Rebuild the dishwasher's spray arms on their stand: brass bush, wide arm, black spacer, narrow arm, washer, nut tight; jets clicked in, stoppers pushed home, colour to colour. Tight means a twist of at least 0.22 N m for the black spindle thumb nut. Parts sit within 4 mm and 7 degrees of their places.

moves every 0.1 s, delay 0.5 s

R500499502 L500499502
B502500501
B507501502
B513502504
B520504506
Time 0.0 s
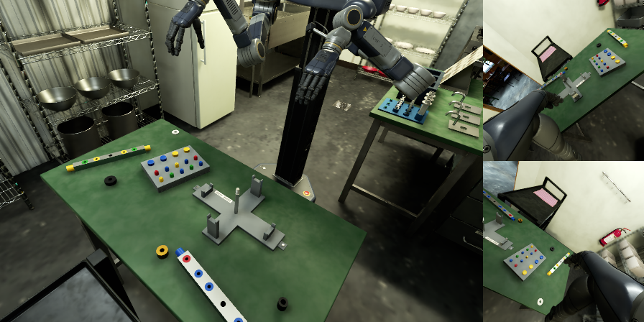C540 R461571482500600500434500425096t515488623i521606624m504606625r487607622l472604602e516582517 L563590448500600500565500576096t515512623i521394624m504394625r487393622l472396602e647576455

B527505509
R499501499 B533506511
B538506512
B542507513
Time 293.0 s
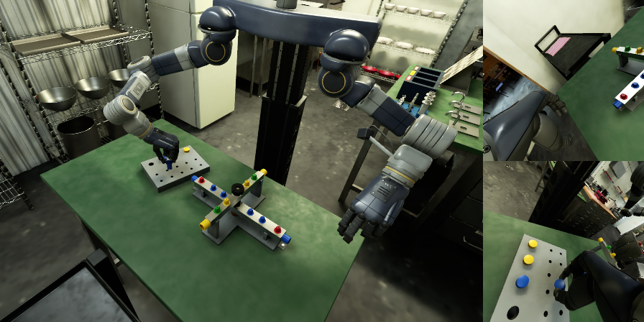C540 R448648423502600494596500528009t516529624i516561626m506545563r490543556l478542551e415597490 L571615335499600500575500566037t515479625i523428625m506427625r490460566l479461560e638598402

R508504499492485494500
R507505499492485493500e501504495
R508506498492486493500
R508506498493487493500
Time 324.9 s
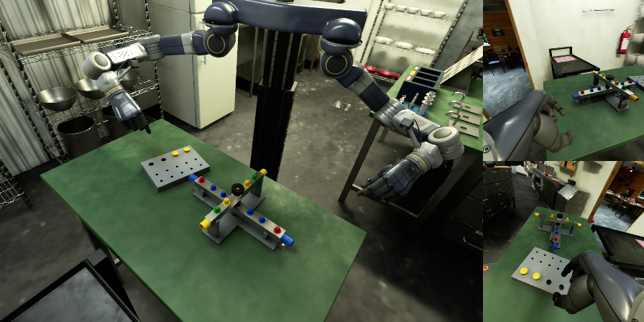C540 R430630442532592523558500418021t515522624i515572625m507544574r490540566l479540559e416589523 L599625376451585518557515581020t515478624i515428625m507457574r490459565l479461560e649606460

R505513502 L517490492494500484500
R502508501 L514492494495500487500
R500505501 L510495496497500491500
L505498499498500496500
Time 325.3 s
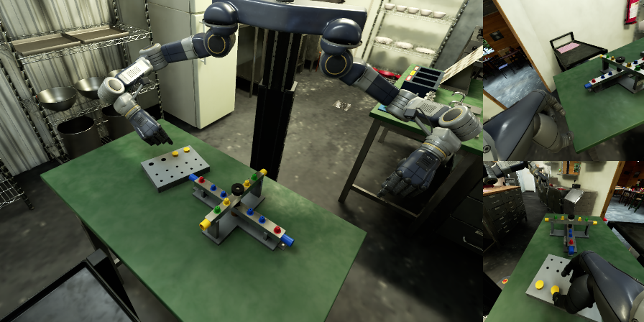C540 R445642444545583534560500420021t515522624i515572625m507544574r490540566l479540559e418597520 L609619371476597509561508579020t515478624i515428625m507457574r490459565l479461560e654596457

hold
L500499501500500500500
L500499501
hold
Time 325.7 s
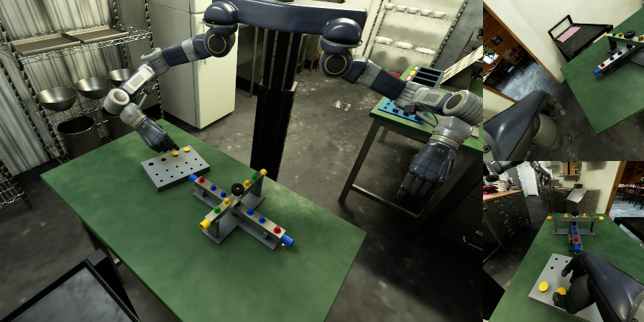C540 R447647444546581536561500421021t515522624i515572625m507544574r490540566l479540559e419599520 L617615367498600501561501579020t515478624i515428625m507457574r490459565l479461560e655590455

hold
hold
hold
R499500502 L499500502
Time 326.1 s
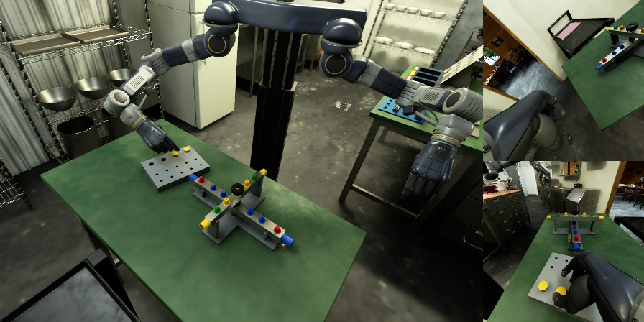C540 R447647444546581536561500421021t515522624i515572625m507544574r490540566l479540559e419599520 L618615367500600500561500579020t515478624i515428625m507457574r490459565l479461560e655590455

hold
R499500501
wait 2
R500508501
R499516502
R499517502500501499500
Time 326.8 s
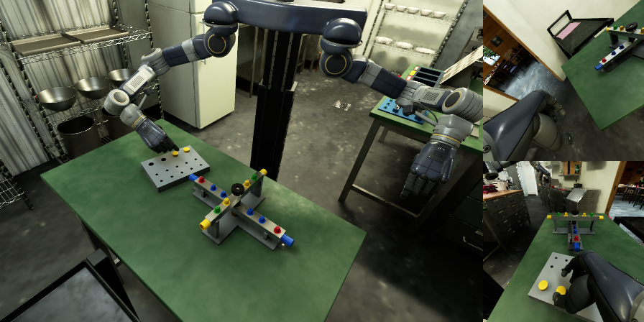C540 R447647444546581536561500421021t515522624i515572625m507544574r490540566l479540559e419599520 L617615367500600500561500579020t515478624i515428625m507457574r490459565l479461560e655590455

R500514501
R500511501500500500500
R500507501
R500503501
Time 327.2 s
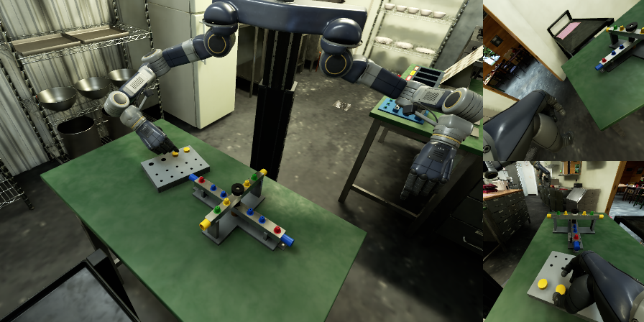C540 R446650444546581536561500421021t515522624i515572625m507544574r490540566l479540559e419600519 L618615367500600500561500579020t515478624i515428625m507457574r490459565l479461560e655590455

hold
hold
Rt500503500i500496500
Rt500504500i500495500
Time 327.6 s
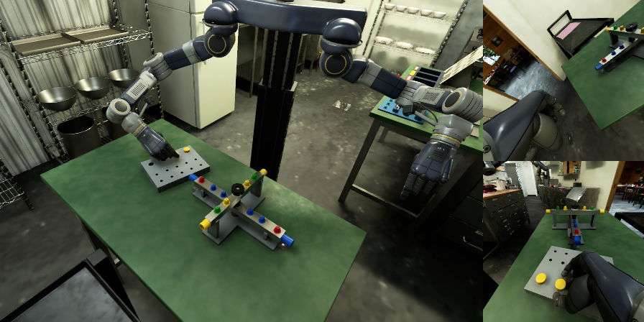C540 R446656444547581536560500420021t515522624i515572625m507544574r490540566l479540559e421604519 L618615367500600500561500579020t515478624i515428625m507457574r490459565l479461560e655590455

Ri500495500
Rt500504500i500495500
Ri500495500
Rt499503500i500495500
Rt500503500i500499500
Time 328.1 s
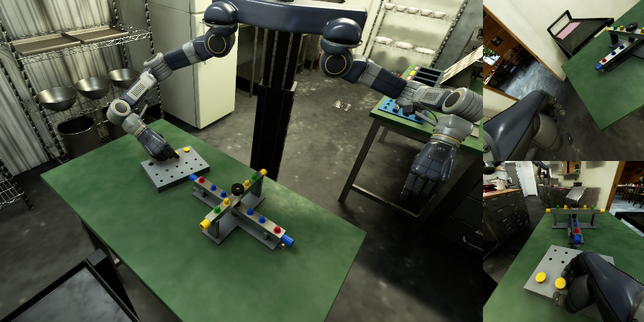C540 R446656444547581536560500420017t515524624i515569625m507544574r490540566l479540559e421604519 L618615367500600500561500579020t515478624i515428625m507457574r490459565l479461560e655590455

Rt500504500
Rt500499500i500497499
Rt501511497i503484496m500500499r500500499l500500499
Rt502523492i505473490m500500497r500500497l500500497
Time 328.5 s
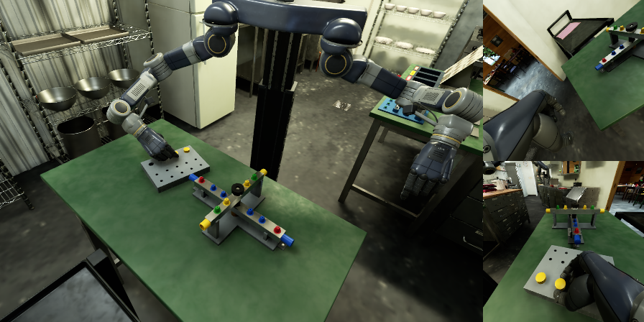C540 R446656444547581536560500420011t515528624i515564626m507544574r490540566l479540559e421604519 L618615367500600500561500579020t515478624i515428625m507457574r490459565l479461560e655590455

Rt503532486i506467484
Rt504532486m500500497r500500497l501500498
Rt505532486i501468483m500500497r500500497l501501498
Rm500500497l501501498
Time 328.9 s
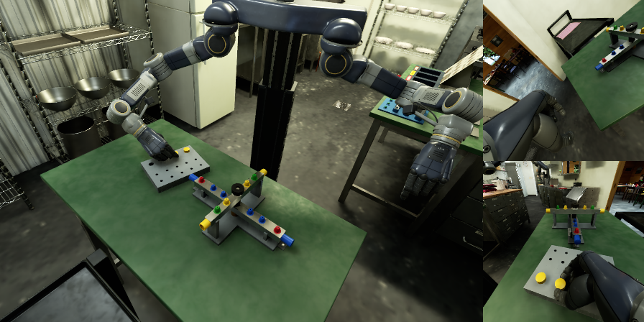C540 R446656444547581536560500420009t515529624i515563626m507544574r490540566l479540559e421604519 L618615367500600500561500579020t515478624i515428625m507457574r490459565l479461560e655590455

Rm500500497r500500497l500500498
Rt506532486i505468484m500500497l500500498
Rm500500497r500501497l500500498
R500498501e498496499
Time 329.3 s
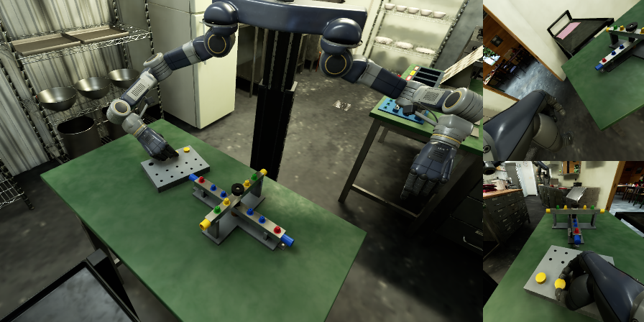C540 R446656444547581536560500420007t514531624i517561626m507544570r490540562l479540556e421604519 L618615367500600500561500579020t515478624i515428625m507457574r490459565l479461560e655590455

R500495501m500500497l500501498
R500489502r500501499
R501484501
R507479500499499503500
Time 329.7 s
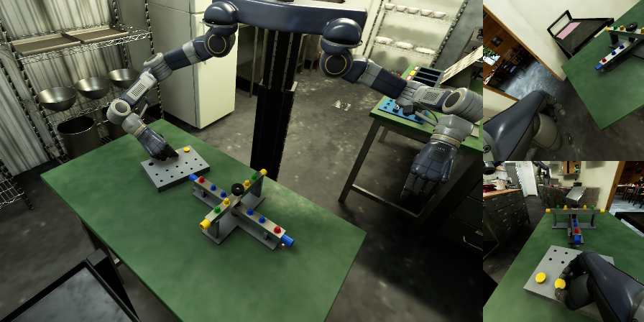C540 R446656444547581536560500420007t515531624i516561625m507544567r490540559l479540553e421604519 L618615367500600500561500579020t515478624i515428625m507457574r490459565l479461560e655590455

R515476498497498505500m500501499r499501499e495488503
R525479495495496509500e494487501
R535484493493495512500e495490497
R542487492492494513500e495491492
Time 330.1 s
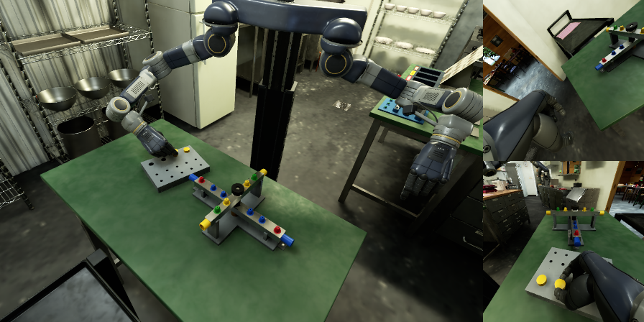C540 R446653444547581536560500420007t516530624i515561625m507544564r490541557l478541551e420602519 L617615367500600500561500579020t515478624i515428625m507457574r490459565l479461560e655590455

R543489492492494514500e493490486
R544491492491494515500e492489479
R544492492490493514500e492488472
R543493493490493514500
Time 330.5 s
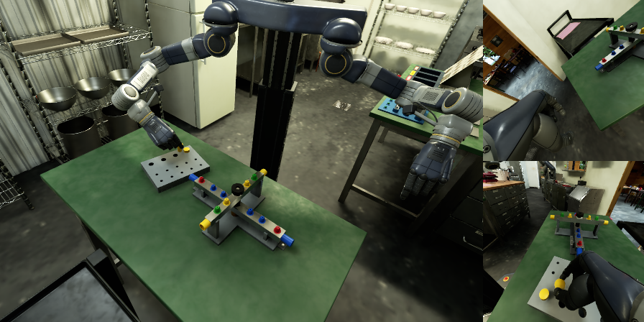C540 R454644442536587533564503423008t516530624i515561625m507545563r490542556l478541551e418597520 L617615367500600500561500579020t515478624i515428625m507457574r490459565l479461560e655590455

R543494493490494514500
R543495493489494513500
R544497493489494513500
R543499493489494513500
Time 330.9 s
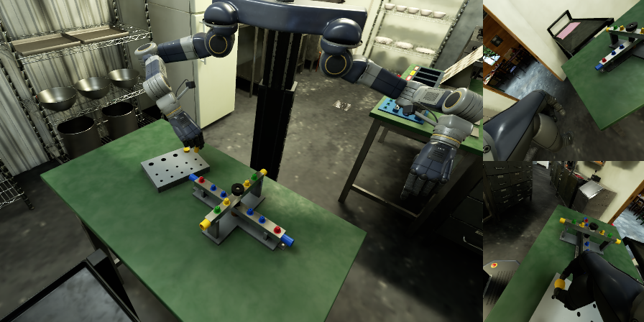C540 R473640438512596523570508429008t516530624i515561625m507545563r490542556l478541551e415593514 L618615367500600500561500579020t515478624i515428625m507457574r490459565l479461560e655590455

R543500492489493513500
R543502492489493513500
R543503493488494513500e545499434
R543504494487494512500e553497440
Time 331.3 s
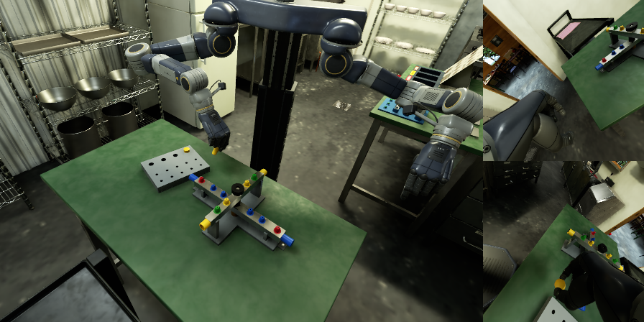C540 R494638433486599506575514436008t516530624i515561625m507545563r490542556l478541551e415587487 L618615367500600500561500579020t515478624i515428625m507457574r490459565l479461560e655590455

R542505494488493512500
R540506494488493511500
R537506494488494510500
R530505495490495509500
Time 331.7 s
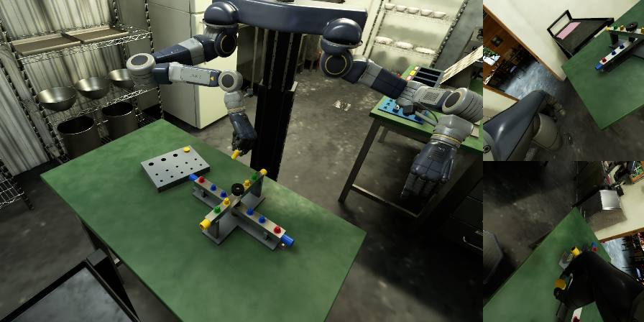C540 R512639428467593487578520441008t516530624i515561625m507545563r490542556l478541551e431586456 L618615367500600500561500579020t515478624i515428625m507457574r490459565l479461560e655590455

R523504495492496507500e537496486
R513503494495497504500
R504502493497498502500
R499500494
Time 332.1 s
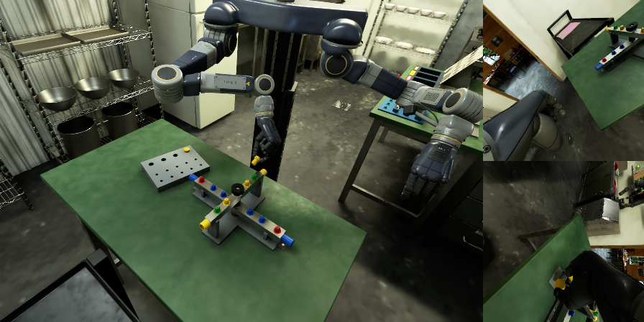C540 R528640424455584470580523444008t516530624i515561625m507545563r490542556l478541551e450586441 L618615367500600500561500579020t515478624i515428625m507457574r490459565l479461560e655590455

R497499497 L499499501
hold
R499500501
Rt502532486r500501499
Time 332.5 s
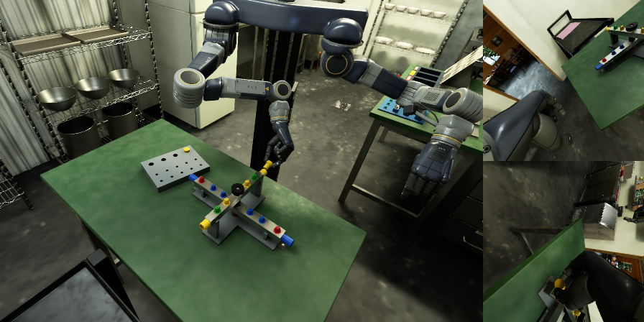C540 R536642420449575459580525446008t516530624i515561625m507545563r490542556l478541551e467585434 L618615367500600500561500579020t515478624i515428625m507457574r490459565l479461560e655590455

hold
hold
hold
hold
hold
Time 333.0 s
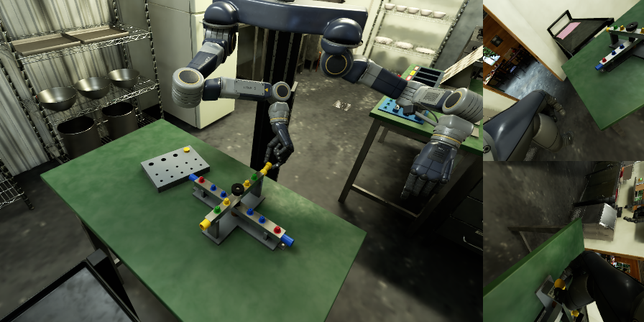C540 R536642418449575458580525446008t516530624i515561625m507545563r490542556l478541551e466585434 L618615367500600500561500579020t515478624i515428625m507457574r490459565l479461560e655590455

R499499501
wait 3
R500500501
R500500499499500501500
R499500498
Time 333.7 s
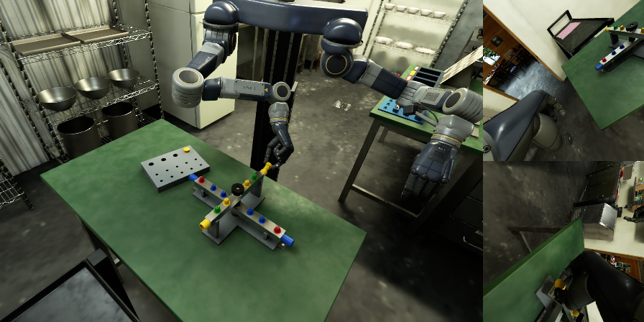C540 R536642418449575458581525446008t516530624i515561625m507545563r490543556l478541551e466585434 L618615367500600500561500579020t515478624i515428625m507457574r490459565l479461560e655590455

R497499498
R497497499
R498496500499500501500
R499499500494500504500
R499504501490500507500
R498507500488500509500
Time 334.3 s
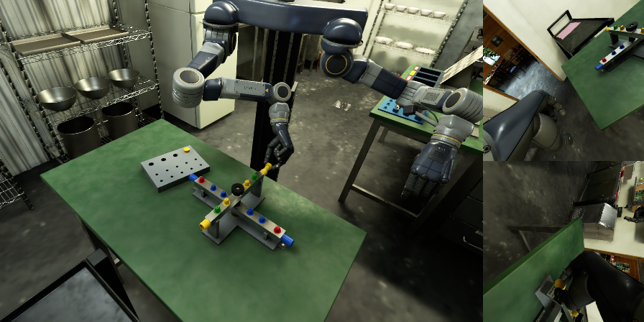C540 R536642417448574458580525446008t516530624i515561625m507545563r490543556l478541551e466584434 L618615367500600500561500579020t515478624i515428625m507457574r490459565l479461560e655590455

R496506498488500509500
R494503497492500506500e511496497
R491501495
hold
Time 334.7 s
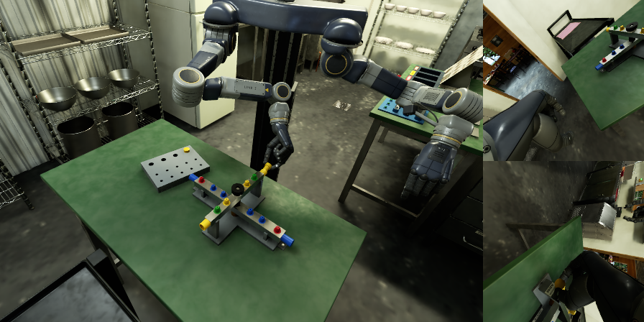C540 R535641417446571455580525445008t516530624i515561625m507545563r490543556l478541551e467584433 L618615367500600500561500579020t515478624i515428625m507457574r490459565l479461560e655590455

hold
hold
hold
R496500499t501525491i505475490
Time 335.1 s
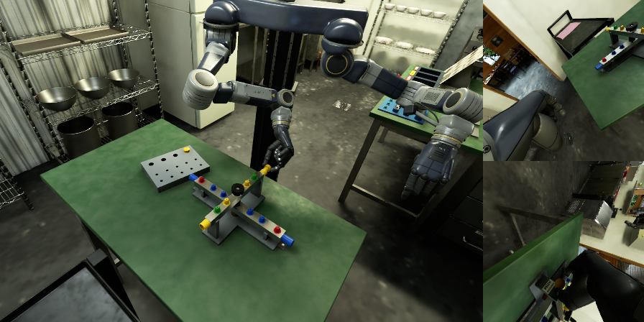C540 R535643416439557444577526442008t516531624i515561625m507545563r490543556l478541551e475584432 L618615367500600500561500579020t515478624i515428625m507457574r490459565l479461560e655590455

R499500502t500509498i501491498
R499500502t500499500i500501500
R499500501t500498500i500502500
Rt500497500i500502500
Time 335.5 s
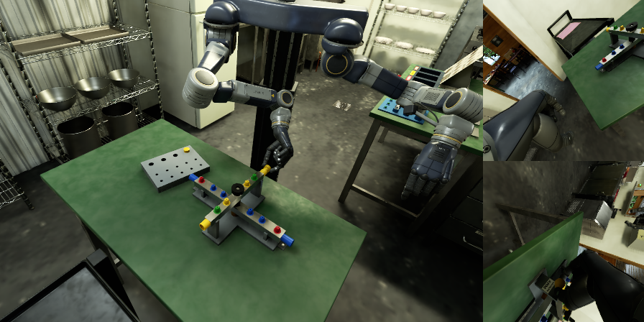C540 R534643416439557444577526442008t516531624i516562625m507545563r490543556l478541551e475584432 L618615367500600500561500579020t515478624i515428625m507457574r490459565l479461560e655590455

Rt500496500i500503500
Rt500493500i500508499m500499505r500498504l500500503
Rt499495500i500507499m500499504r500499504l500499503
Ri500504500m500500506r500498507l501498506
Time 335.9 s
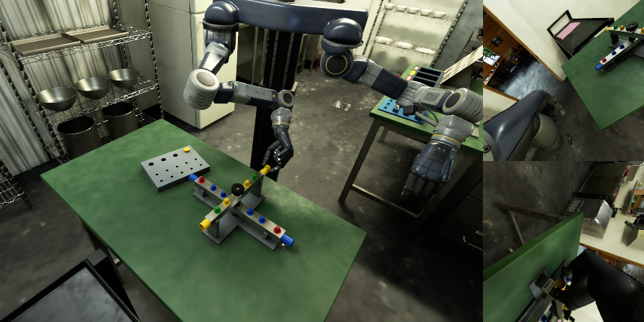C540 R534643416439556445577526441010t516529624i515564626m507545562r490543556l478541551e476584432 L618615367500600500561500579020t515478624i515428625m507457574r490459565l479461560e655590455

Rm499500506l500499503
Rm499500506r500500504l500500503
Rm500500502r500500502l500500502
R500499502i500499500m500500502r500500502
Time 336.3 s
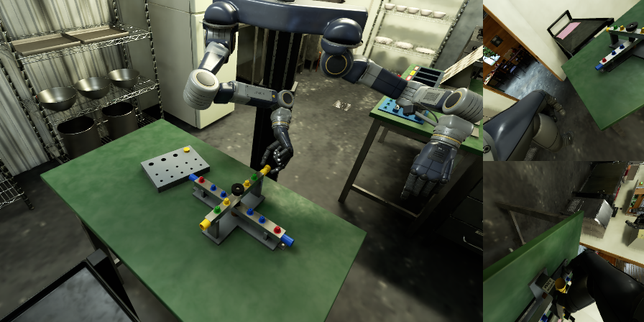C540 R534644416438556445577526441020t516523624i515571625m507544566r490541559l478541553e476584432 L618615367500600500561500579020t515478624i515428625m507457574r490459565l479461560e655590455

R503499507m500500502
R506499512r500500501l501500501
R500498513r500500501
R493496512
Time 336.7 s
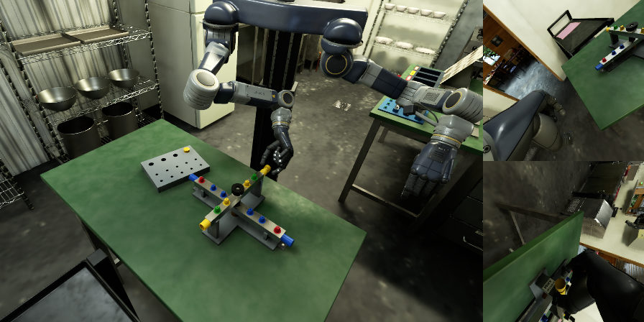C540 R534644416439557445577526441021t515522624i515572626m506544572r490541564l478540557e476584432 L618615367500600500561500579020t515478624i515428625m507457574r490459565l479461560e655590455

R488495511l500499501
R488495509
R492497504
R496499499
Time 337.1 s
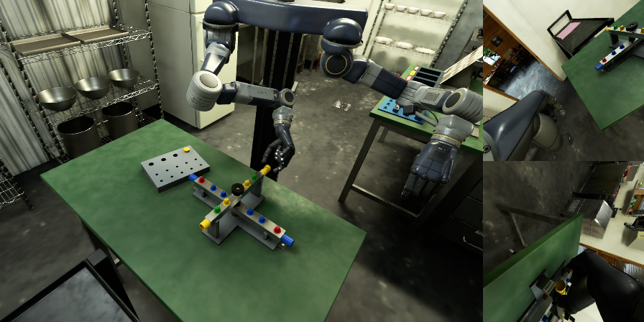C540 R536643420439557445577526441021t515522624i515572626m506544574r490540566l479540559e479586432 L618615367500600500561500579020t515478624i515428625m507457574r490459565l479461560e655590455

R497500497
R496499496
R494499496
R493499495e493494499
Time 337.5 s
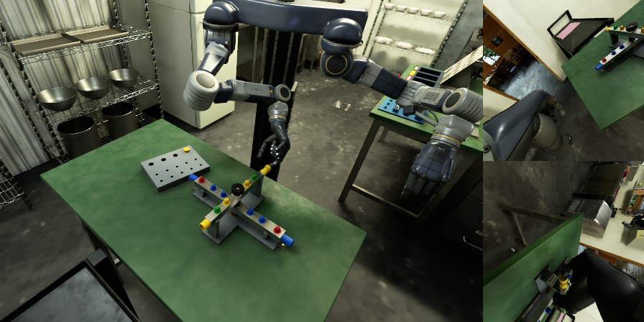C540 R531641423439557445577526441021t515522624i515572626m506544574r490540566l479539560e476585432 L618615367500600500561500579020t515478624i515428625m507457574r490459565l479461560e655590455

R492500493
R491500491i498501500
R490500491
R490500491i497505501
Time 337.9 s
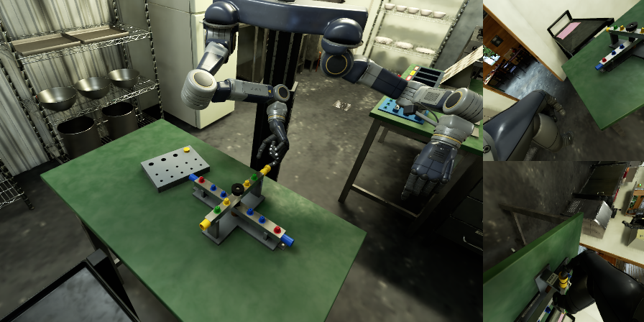C540 R531641422439557445577526442021t515522624i516571625m506544574r490540566l479539560e474585432 L618615367500600500561500579020t515478624i515428625m507457574r490459565l479461560e655590455

R490500490
R490501491i497506501
Ri497507501
Ri496508501
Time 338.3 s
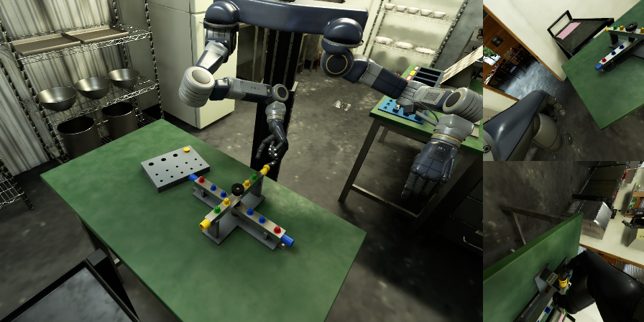C540 R530641421440558444578526443019t515522624i516568625m506544574r490540566l479539560e472583432 L618615367500600500561500579020t515478624i515428625m507457574r490459565l479461560e655590455

R490501490
R491502489i496509502
R492503487
R490503485i496511502
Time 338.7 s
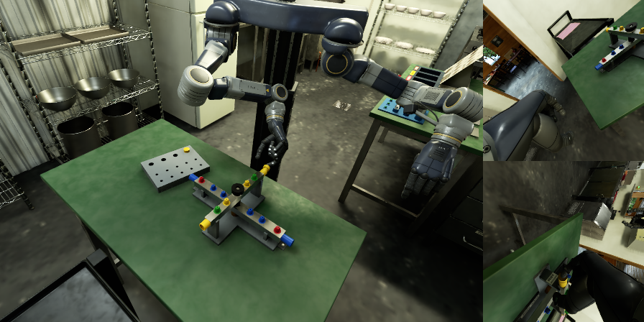C540 R530641421441558444579526444019t515522624i516568624m506544574r490540566l479539560e471583432 L618615367500600500561500579020t515478624i515428625m507457574r490459565l479461560e655590455

R487502484i496513502
R484502482i496516502
R483502481i496517502
R483502481i495519502
R483502481i495520503
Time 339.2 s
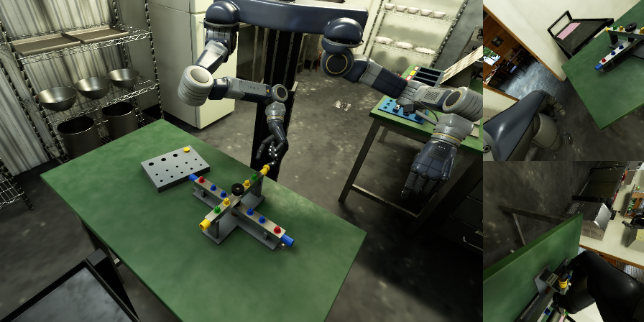C540 R531642421441558444579526444018t515522624i516565624m506544574r490540566l479539560e471583432 L618615368500600500561500579020t515478624i515428625m507457574r490459565l479461560e655590455

Ri494521503
Ri494522502
Ri494520501
R489502485
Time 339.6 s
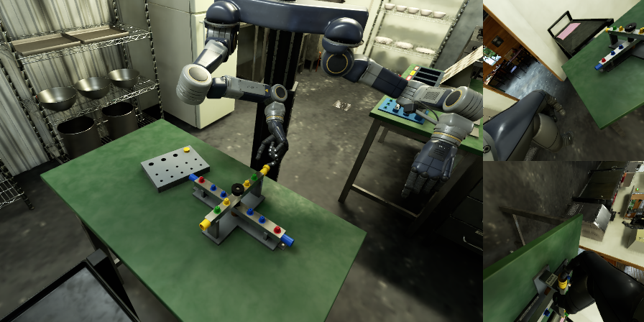C540 R531641420442559443580526445018t515522624i516565624m506544574r490540566l479539560e470583433 L619615368499600500561501579020t515478624i515428625m507457574r490459565l479461560e655590455

R490503483
R489503482i495514500
R487503482i495514500
R486503481
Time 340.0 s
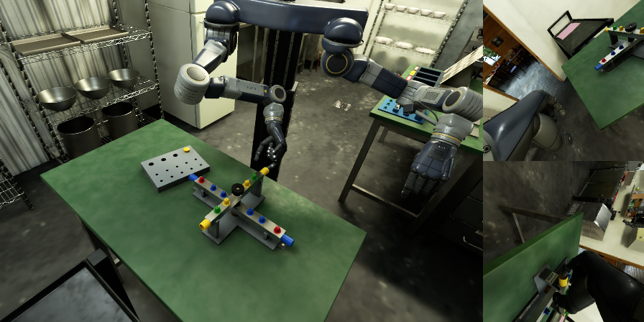C540 R529642419442558444579526445022t515522624i515574626m506544574r490540566l479539560e468582433 L618615367500600500561500579020t515478624i515428625m507457574r490459565l479461560e655590455

R484502480
hold
hold
hold
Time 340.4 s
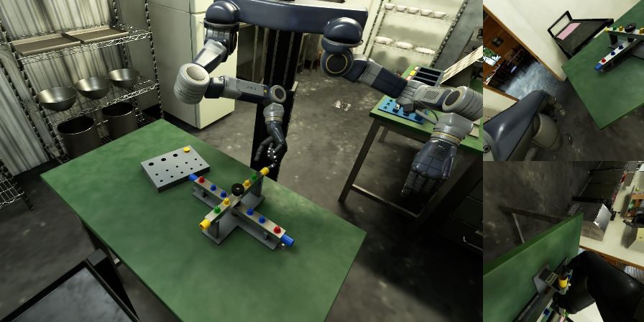C540 R530642419442558443580526445021t515522624i515572626m506544574r490540566l479539560e468582433 L618615368500600500561501579020t515478624i515428625m507457574r490459565l479461560e655590455

R488503485i494516500
R492502491e509501498
R499499499e516502497
R505493505
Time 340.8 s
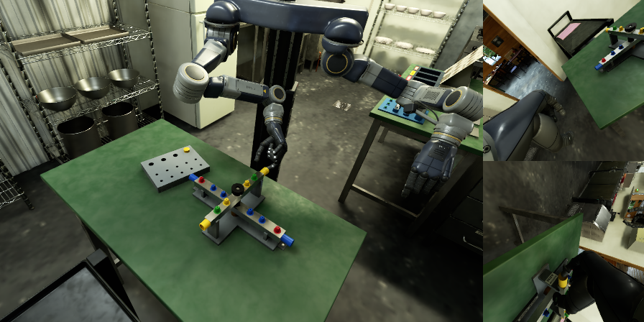C540 R530642418443559443580526446021t515522624i515571625m506544574r490540566l479539560e467582433 L618615368499600500561501579020t515478624i515428625m507457574r490459565l479461560e655590455

R505479506i496507500
R503466507i501490500
R501468505i503486499
R500478503i502488499e501488498
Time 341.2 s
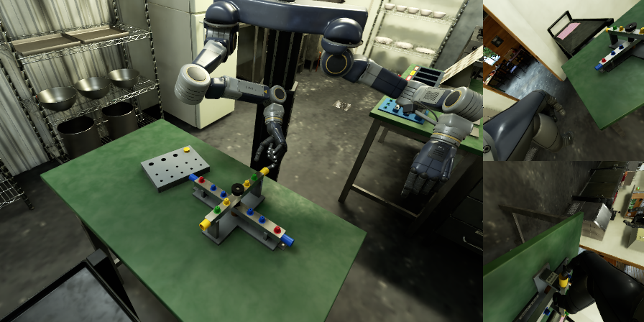C540 R530642419440557444578526443024t515522624i513579626m506544574r490540566l479539560e471582432 L618615367500600500562500579020t515478624i515428625m507457574r490459565l479461560e655590455

R499489501
R499496500i500497500
hold
hold
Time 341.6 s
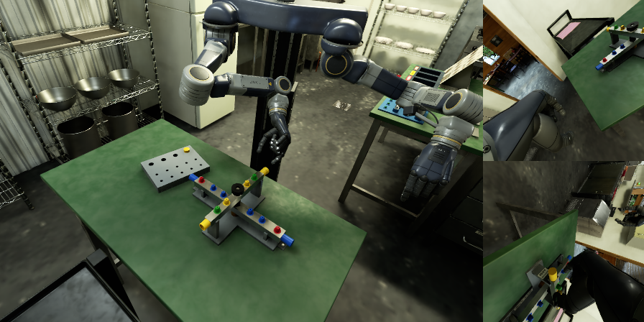C540 R531630420439557445577526441024t515522624i514578626m506544574r490540566l479539560e473579431 L618615367500600500562500579020t515478624i515428625m507457574r490459565l479461560e655590455

hold
R500500502i500499500 B501502494
B503506483
B506510470
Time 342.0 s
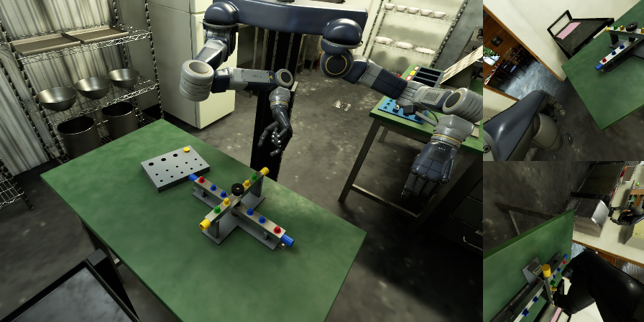C540 R531627420439557445577526441021t515522624i515572625m506544574r490540566l479539560e473577431 L618615367500600500561500579020t515478624i515428625m507457574r490459565l479461560e655590455

B508514459
B510517449
B512519440
B513521434
